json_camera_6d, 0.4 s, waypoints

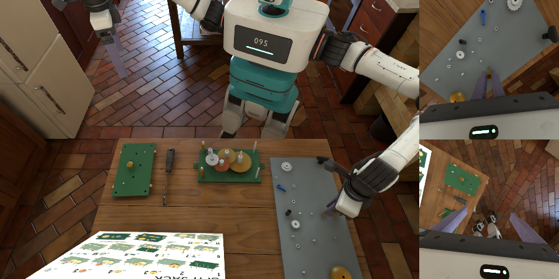R -288 -258 735, 3 56 83, -30 -79 54, 128. L 386 225 725, 3 56 83, 58 -69 44, 14. Base. Camera 812, -3 -56 -83
{"right": {"position": [-0.288, -0.258, 0.735], "rotation": [-0.953, 0.267, -0.140, -0.300, -0.785, 0.541], "gripper": 0.128}, "left": {"position": [0.386, 0.225, 0.725], "rotation": [-0.813, -0.467, 0.348, 0.582, -0.685, 0.438], "gripper": 0.014}, "base": [0.000, 0.000, 0.000]}

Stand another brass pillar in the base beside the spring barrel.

{"right": {"position": [-0.288, -0.258, 0.735], "rotation": [-0.953, 0.269, -0.138, -0.300, -0.786, 0.540], "gripper": 0.128}, "left": {"position": [0.373, 0.193, 0.704], "rotation": [-0.812, -0.470, 0.346, 0.583, -0.683, 0.440], "gripper": 0.000}, "base": [0.000, 0.000, 0.000]}
